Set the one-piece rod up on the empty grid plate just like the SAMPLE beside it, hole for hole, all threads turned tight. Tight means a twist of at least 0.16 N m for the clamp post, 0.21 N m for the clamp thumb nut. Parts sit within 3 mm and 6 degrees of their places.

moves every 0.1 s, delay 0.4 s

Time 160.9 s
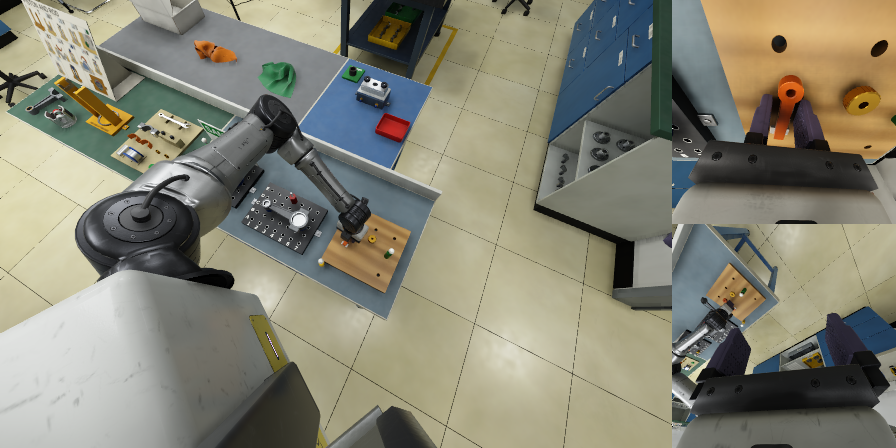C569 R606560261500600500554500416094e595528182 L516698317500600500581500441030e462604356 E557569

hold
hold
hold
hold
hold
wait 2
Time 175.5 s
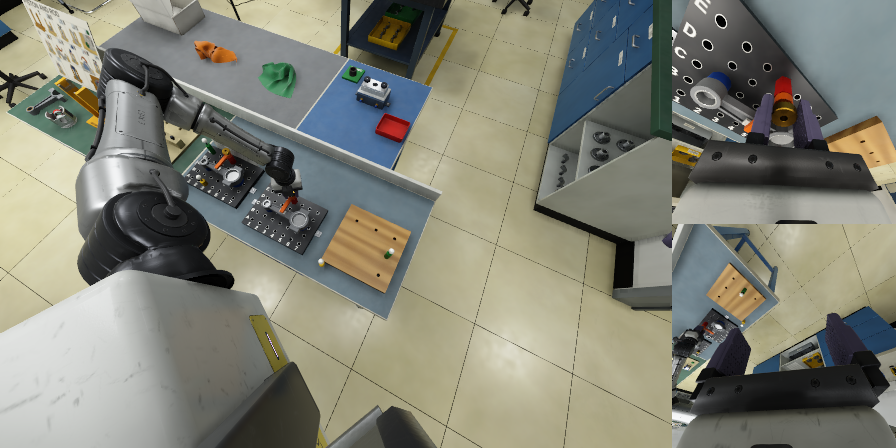C569 R606560261500600500554500416094e595528182 L461683353500600501600500506028e404579355 E557569

L501500499500558500500
L500500499500554500500
L500500500500534500500
L500500500500512500500
hold
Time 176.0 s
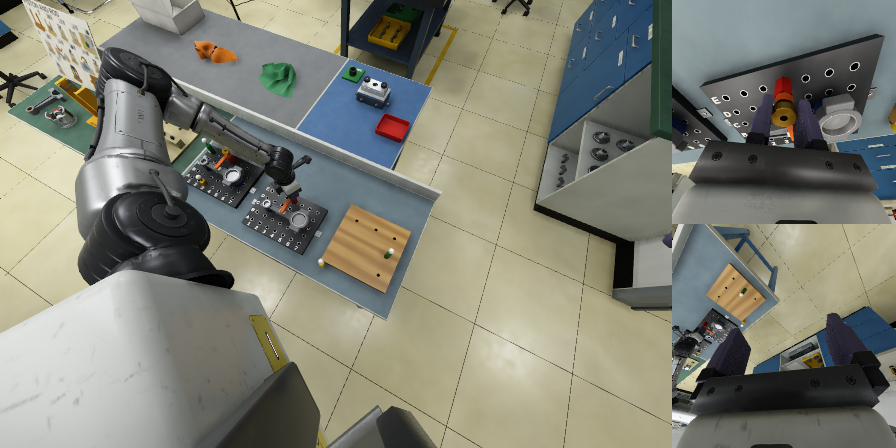C569 R606560261500600500554500416094e595528182 L462683353501600501551500414028e404579355 E557569

hold
L500500500500500500510
L500500500500500500508
hold
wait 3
L500500500500488500500
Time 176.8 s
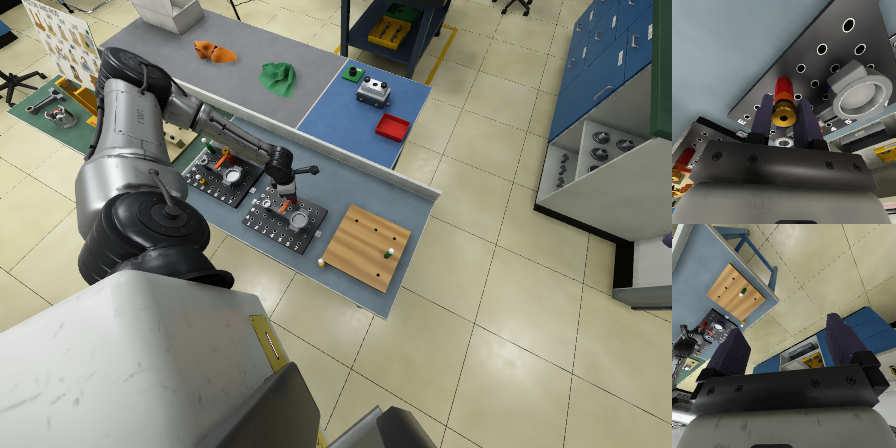C569 R606560261500600500554500416094e595528182 L462683353501600500513500401028e404579355 E557569

L500500500500466500500
L500500500500450500500
L500500500500446500500
L500500499500446500500
L500500499500445500500
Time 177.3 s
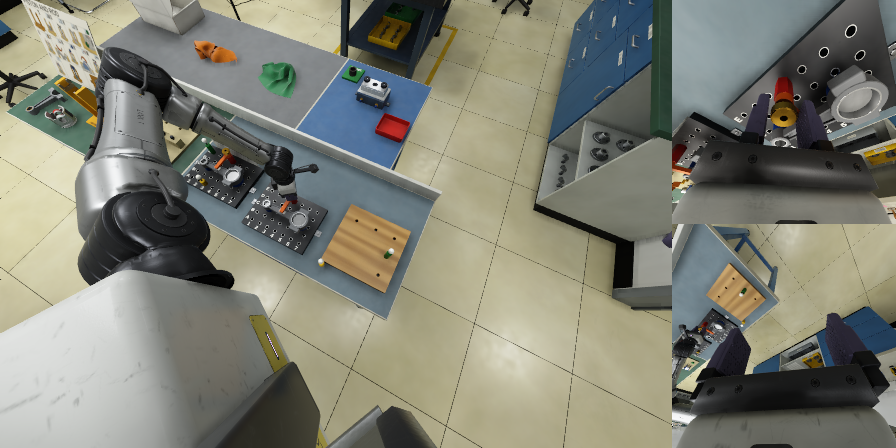C569 R606560261500600500554500416094e595528182 L462683353501600500526500404036e404579355 E557569

L500500500500445500500
L500500500500445500500
L500500500500445500500e503499502
L500500500500446500500
L501500501500446500500
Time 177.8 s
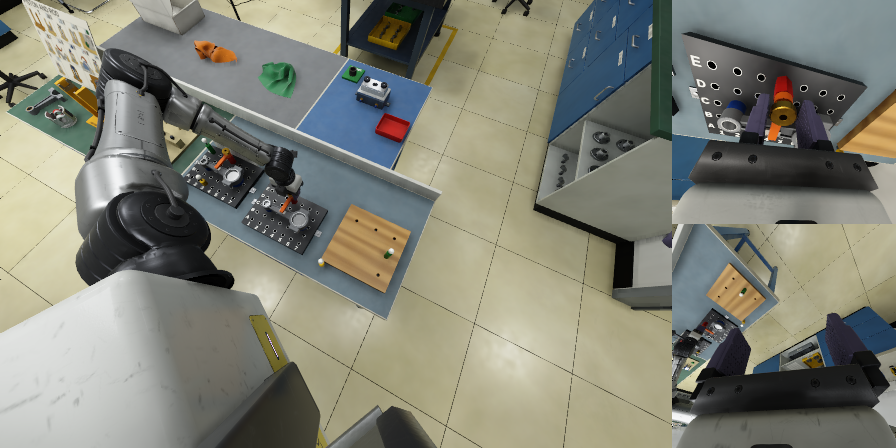C569 R606560261500600500554500416094e595528182 L462683353500600501596500471036e404579354 E557569

L499501500500445500500
L500500500500445500500
L500500500500445500500
L501500500500446500500
L500500499500446500500
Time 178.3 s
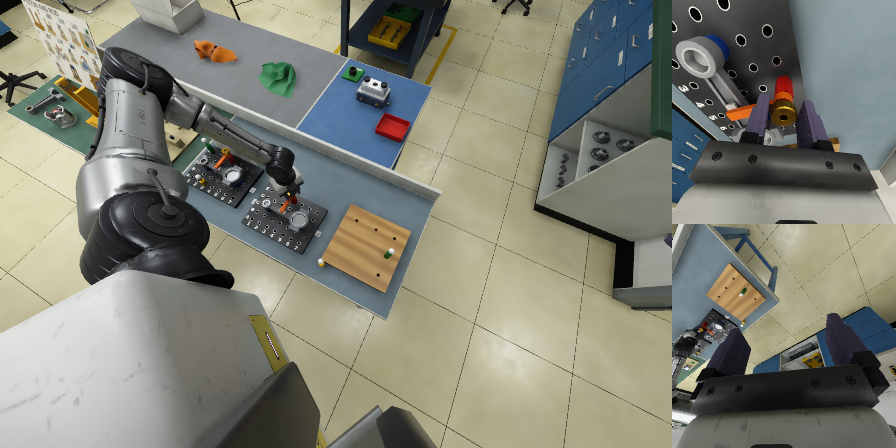C569 R606560261500600500554500416094e595528182 L462683353499600501574500567036e404579355 E557569

L500500500500445500500
L500500500500445500500
L500500500500445499500
L500500500500445499500
L500500500500445500500
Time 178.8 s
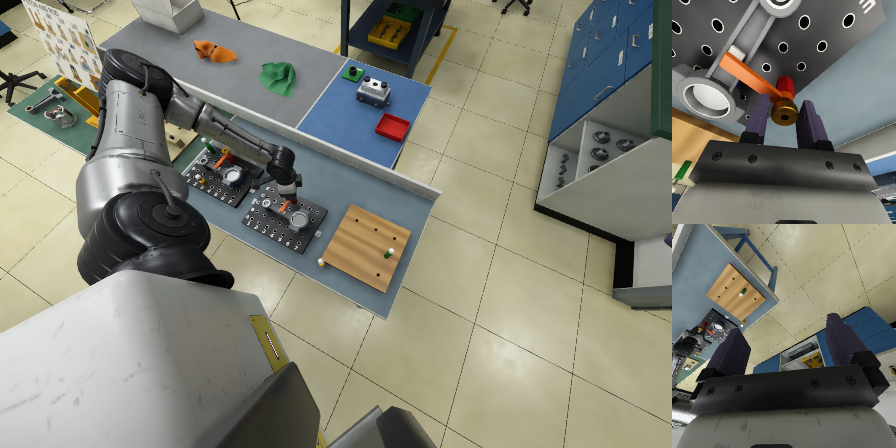C569 R606560261500600500554500416094e595528182 L462683353498600500481500598036e404579355 E557569

L500500500500446500500
L500500500500446500500
L500500500500445500500
L500500500500445500500
L500500500500445500500
